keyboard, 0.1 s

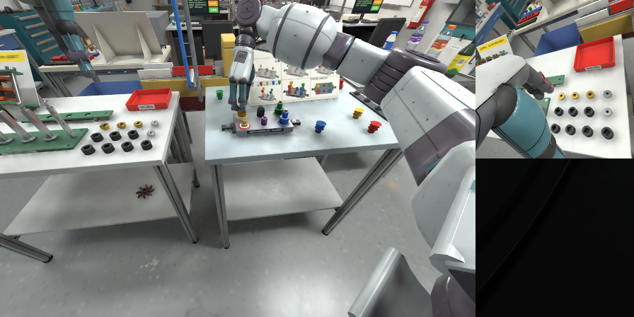R 16 298 570, 1 100 1, -38 1 -92, 21, tips 21 37 153, 34 79 154, 9 79 154. L -333 113 410, 0 100 0, 62 0 -78, 119, tips 22 14 152, 30 -130 154, 6 -130 154. Base. Camera 378, 0 71 71, 100 0 0

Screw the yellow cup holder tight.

R> x6 index 0 -1 0
